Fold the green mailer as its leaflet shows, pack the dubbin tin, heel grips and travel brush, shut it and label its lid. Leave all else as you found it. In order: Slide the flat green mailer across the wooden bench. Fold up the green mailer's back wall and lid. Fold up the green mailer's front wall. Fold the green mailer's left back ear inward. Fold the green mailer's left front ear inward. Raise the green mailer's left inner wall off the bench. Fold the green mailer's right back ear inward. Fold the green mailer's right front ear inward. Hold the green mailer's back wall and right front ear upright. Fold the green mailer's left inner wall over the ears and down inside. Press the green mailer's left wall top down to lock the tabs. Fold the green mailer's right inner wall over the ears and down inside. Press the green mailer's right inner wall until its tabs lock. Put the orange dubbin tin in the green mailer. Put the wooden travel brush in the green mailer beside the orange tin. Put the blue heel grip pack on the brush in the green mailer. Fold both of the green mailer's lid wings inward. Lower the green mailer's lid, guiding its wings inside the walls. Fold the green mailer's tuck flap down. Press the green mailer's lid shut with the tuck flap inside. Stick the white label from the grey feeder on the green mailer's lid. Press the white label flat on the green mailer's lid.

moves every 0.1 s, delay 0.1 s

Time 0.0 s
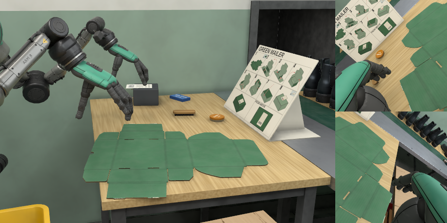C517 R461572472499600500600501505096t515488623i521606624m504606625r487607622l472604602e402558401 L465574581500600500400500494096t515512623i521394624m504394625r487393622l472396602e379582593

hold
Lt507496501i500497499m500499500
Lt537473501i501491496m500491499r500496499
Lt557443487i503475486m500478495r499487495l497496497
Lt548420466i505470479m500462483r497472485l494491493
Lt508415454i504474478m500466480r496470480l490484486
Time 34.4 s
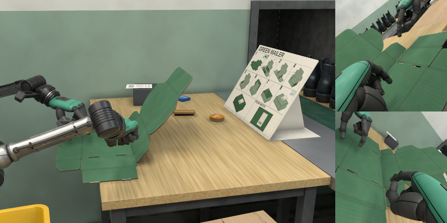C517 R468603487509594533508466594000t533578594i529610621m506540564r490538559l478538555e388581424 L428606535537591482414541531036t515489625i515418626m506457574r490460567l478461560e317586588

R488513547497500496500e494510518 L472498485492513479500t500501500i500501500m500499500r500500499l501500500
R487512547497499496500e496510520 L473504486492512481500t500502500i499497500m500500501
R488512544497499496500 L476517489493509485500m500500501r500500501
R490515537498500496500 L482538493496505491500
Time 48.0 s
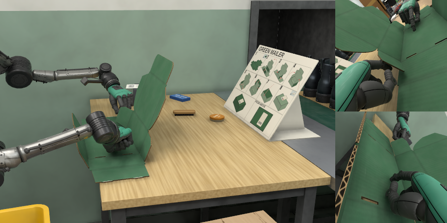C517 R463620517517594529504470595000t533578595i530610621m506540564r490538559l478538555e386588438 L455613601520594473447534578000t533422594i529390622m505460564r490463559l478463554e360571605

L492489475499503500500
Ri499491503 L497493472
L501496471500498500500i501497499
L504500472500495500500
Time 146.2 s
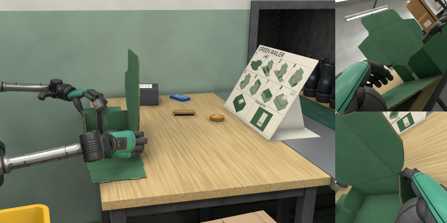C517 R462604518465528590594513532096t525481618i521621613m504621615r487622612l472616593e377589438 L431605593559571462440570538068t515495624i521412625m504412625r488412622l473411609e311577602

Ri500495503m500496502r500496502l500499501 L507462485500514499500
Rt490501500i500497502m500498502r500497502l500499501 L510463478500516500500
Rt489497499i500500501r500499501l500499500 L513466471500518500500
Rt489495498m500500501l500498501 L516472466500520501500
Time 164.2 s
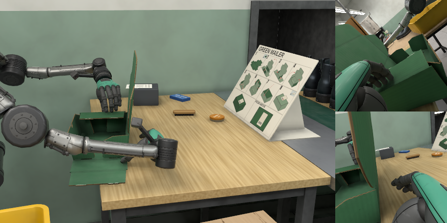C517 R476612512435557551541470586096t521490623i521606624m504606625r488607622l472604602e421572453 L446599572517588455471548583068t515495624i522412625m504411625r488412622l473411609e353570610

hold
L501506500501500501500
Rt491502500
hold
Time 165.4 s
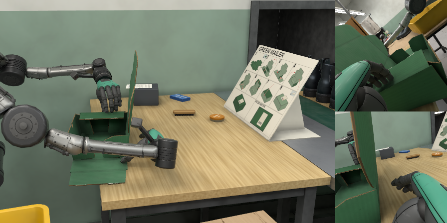C517 R476611512435556551541470586096t521490623i521606624m504606625r488607622l472604602e421572453 L446599572517587455471549583068t515495624i521412626m504411626r488412622l473411609e353570610

hold
Rt489503500 Lm500505500
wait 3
Li500500499
Lm500506501
Rt488503500
hold
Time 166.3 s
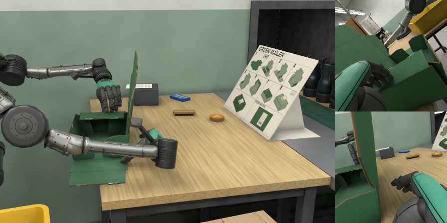C517 R475611512435556551541470586096t520490623i521606624m504606625r488607622l472604602e421572453 L447599572517587455471549583068t515495624i521412625m504411625r488412622l473411609e353570610

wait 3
Rt488503500
Lm500506500
hold
hold
Rt487503500 Lm500507500
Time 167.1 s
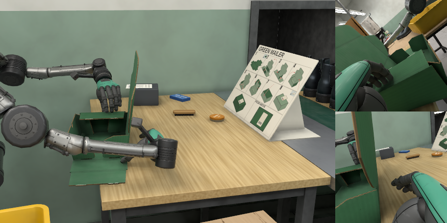C517 R475611512435556551541470586096t520490623i521606624m504606625r488607622l472604602e421572453 L447599572517587455471549583068t515495624i521412625m504411625r488412622l473411609e353570610

hold
hold
Li500500501
Lm501507501
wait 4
Li500500499
hold
Rt488503499
hold
Rt489502499
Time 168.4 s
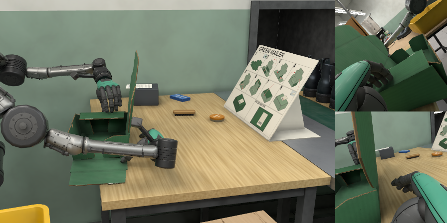C517 R475611512435556551542471586096t520491623i521606624m504606625r488607622l472604602e421572453 L447599572517587455471549583068t515495624i521412625m504411626r488412622l473411609e353570610

Li500500501m500508500
Rt491502500
Rt492502500
R501502499t493502500
R502495493t492502500 L500506503
R503488482t491502500 L500506504
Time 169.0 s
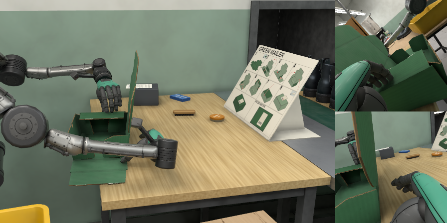C517 R476611511435556551541470586096t520492623i521606624m504606625r488607622l472604602e421572452 L447599572517587454471549583068t515495624i521412626m504412625r488412622l473411609e353570610

R504488465t496500500 L500505504
R503490452t501496500 L499505504
R497490450499502499500 L499506504i500501499m499509499
R489488456497503498500t502497500 L500506504
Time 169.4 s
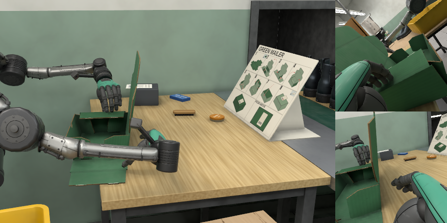C517 R477606496436557552542469585096t514490623i521606624m504606625r488607622l472604602e420572445 L447599573517587454472549583069t515495624i521411626m504411625r488412622l473411609e353570610

R477483469495505497500 L500506504
R468479482494507496500 Lm499510500
R462477489493508495500e448510462
R458474491491509494500e446504463
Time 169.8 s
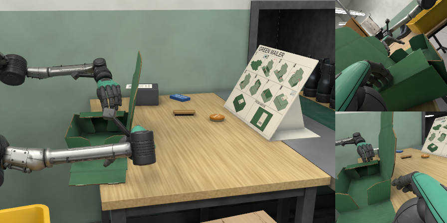C517 R466599484444565552547473584096t515488623i521606624m504606625r488607622l472604602e405577430 L447599574517587454472549583068t515495624i521412625m504411625r488412622l473411609e353570610

R459475501488510494500
R468482524484509493500 Li501501501
R478489545480508492500 Lm500510501
R484492557478508492500 Li500500501
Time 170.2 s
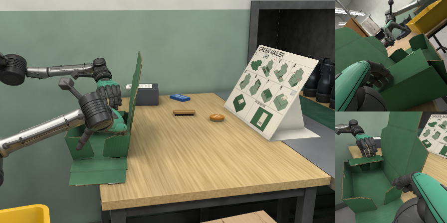C517 R451590491460582540557488581096t515488623i521606624m504606625r488607622l472604602e386577417 L446598574517587454472549583068t515495624i521412625m504411625r488412622l473411609e353570610

R485494559479510492500e523498508
R485496557481513492500e526504519 Lm499511500
R484499555483516492500e526510531
R484500554485519492500e525514543 Li500501499
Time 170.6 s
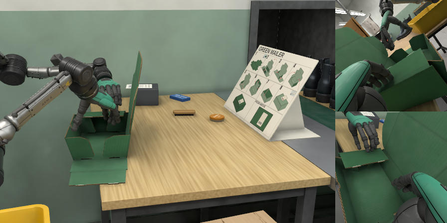C517 R445589511474594522568502573096t515488623i521606624m504606625r488607622l472604602e394577420 L446598574517587454472549583068t515495624i521412626m504411625r488412622l473411609e353569610

R483502550487520492500
R480504541488521491500
R477507529490521490500
R475510517492521489500
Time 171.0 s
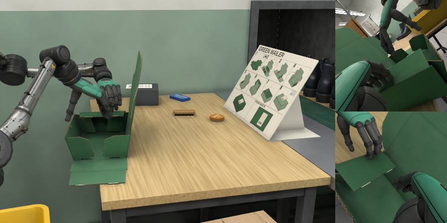C517 R437591530490599508587505550096t515488623i521606624m504606625r488607622l472604602e402583440 L446598574517587454472549583068t515495624i521412625m504411625r488412622l473411609e353570610

R477518507494519489500 Li500499500m500511500
R486532500496514492500
R495542497498509496500
R501544497
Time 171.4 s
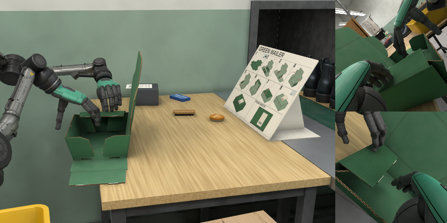C517 R429601532505600501596495527096t515488623i521606624m504606625r488607622l472604602e397586447 L446598574517587454472549583068t515495624i521412625m504411625r488412622l473411609e353570610

R502536499500501500500 Lm499512500
R502520500e498499493
Re502498497
hold
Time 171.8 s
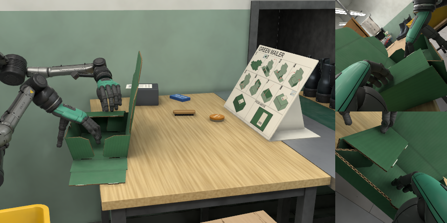C517 R430613531505600501597495525096t515488623i521606624m504606625r488607622l472604602e393587442 L446598574517587454472549583068t515495624i521412625m504412625r488412622l473411609e353570610

hold
R501500500
hold
R502500500
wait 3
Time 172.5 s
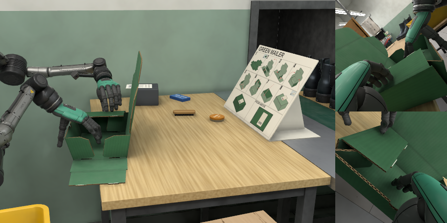C517 R430612531505600501597495526096t515488623i521606624m504606625r488607622l472604602e394586442 L446598574517587454472549583068t515495624i521412625m504412625r488412622l473411609e353569610

R504501495
R508502490
R510502492 Lm500512499
R511502498
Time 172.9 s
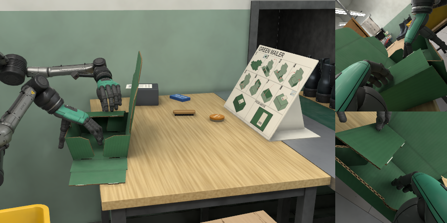C517 R432613529505600501597495526096t515488623i521606624m504606625r488607622l472604602e394586440 L446598574517587454472549583068t515495624i521412625m504412625r488412622l473411609e353569610

R512503500
R511506501
R507509501
R503513500
